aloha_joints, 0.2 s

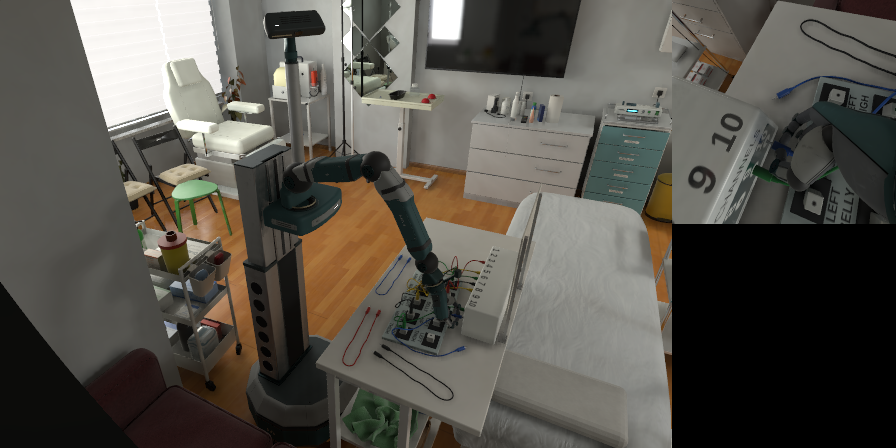R joints 4 65 87 3 103, 703 -17 894, 50 55 -67, 4 -78 -62, 1, tips 18 35 107, 21 57 108, 7 45 62. Torso joints 798. Base. Camera 937 -1193 1915, -45 74 -49, 86 50 -3
[0.071, 1.132, 1.517, 0.055, 1.790, 0.01, 0.018, 0.035, 0.107, 0.021, 0.057, 0.108, 0.007, 0.045, 0.062, 0.798, 0.000, 0.000, 0.000]

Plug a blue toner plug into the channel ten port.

[0.072, 1.134, 1.508, 0.061, 1.784, 0.01, 0.021, 0.047, 0.101, 0.022, 0.043, 0.099, 0.007, 0.045, 0.062, 0.798, 0.000, 0.000, 0.000]
